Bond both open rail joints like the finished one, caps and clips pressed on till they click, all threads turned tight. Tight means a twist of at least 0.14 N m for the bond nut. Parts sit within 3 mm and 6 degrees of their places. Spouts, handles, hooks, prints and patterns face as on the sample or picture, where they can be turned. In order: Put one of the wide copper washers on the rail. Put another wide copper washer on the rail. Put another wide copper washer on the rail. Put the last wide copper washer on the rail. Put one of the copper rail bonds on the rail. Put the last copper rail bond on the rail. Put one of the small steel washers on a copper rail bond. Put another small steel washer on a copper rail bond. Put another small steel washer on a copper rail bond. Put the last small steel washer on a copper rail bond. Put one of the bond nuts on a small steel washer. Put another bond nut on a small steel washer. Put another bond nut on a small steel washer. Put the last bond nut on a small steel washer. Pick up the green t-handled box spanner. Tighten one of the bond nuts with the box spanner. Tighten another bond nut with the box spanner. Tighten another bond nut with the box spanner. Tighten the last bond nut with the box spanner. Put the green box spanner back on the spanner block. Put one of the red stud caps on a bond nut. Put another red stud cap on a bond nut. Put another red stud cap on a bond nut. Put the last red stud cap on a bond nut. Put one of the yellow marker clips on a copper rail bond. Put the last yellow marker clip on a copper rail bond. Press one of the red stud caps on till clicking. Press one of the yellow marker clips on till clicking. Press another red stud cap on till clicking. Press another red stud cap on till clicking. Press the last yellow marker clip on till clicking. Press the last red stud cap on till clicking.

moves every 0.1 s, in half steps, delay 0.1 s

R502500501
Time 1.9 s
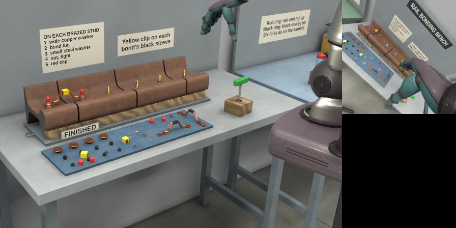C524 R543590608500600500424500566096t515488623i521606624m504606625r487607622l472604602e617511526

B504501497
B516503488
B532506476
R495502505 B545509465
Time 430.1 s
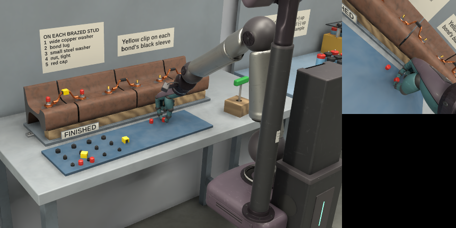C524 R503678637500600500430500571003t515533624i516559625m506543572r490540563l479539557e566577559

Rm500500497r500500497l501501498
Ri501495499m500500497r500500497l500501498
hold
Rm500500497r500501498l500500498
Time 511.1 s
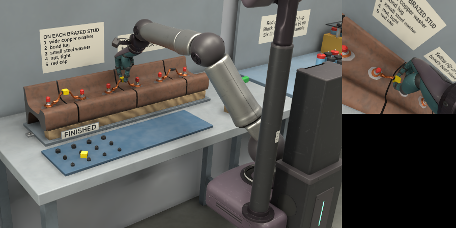C524 R463649661499600500438499579009t515530625i515564626m507545565r490541558l478541552e532591568

R502498499i500504500m500498505r500499506l500499503
Rt500499500m500499507l500500503
Ri500499500m500499504r500499505l500500502
Rm500500502r500500502l500500502
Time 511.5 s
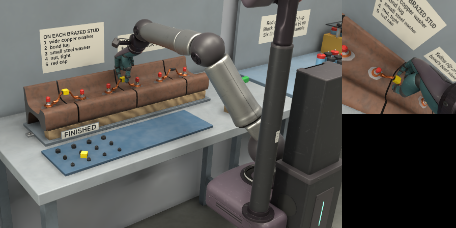C524 R463649661499600500438499579018t515524625i515570626m507543570r490540563l478540556e532591568

Rm500500502r500500502
Rl501499502
Rl501499502
hold
R502496499t500499500i500501500
R502478499
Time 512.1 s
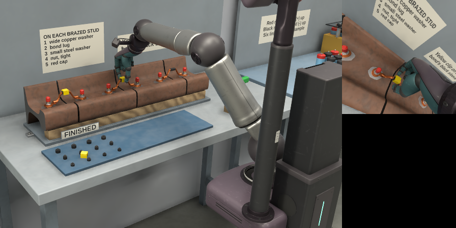C524 R463649661499600500438499579017t515524624i515570626m507543574r490540566l479539559e532591568

R502458494500496500500
R497444474500490500500
R490444445500482500500
R482460410500474500500
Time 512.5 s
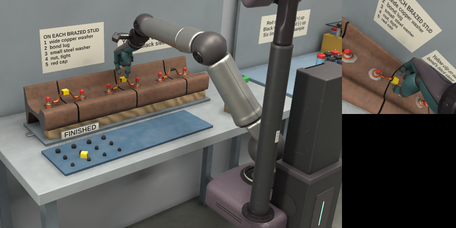C524 R462643659499600500436500577019t515523624i515571626m507543574r490540566l479539560e533591568

R476478385500470500500
R474498370500468500500
R473510366500468500500e542474447
R473520366500468500500
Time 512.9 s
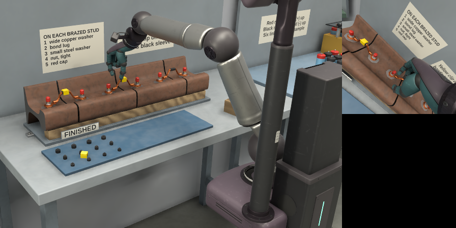C524 R458639641499600500424499565019t515523624i515571626m507543574r490540566l479539560e540586561

R473526366500468500500
R473532368500468500500
R473534368498468499500
R473536368498468499500
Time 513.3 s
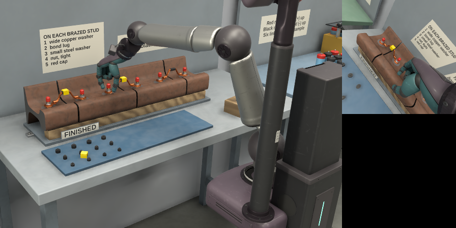C524 R453644619499600501413499550019t515523624i515571626m507543574r490540566l479539560e547582554

R472538370500468500500
R473538368500468500500
R472540370500468500500
R474544370500468500500
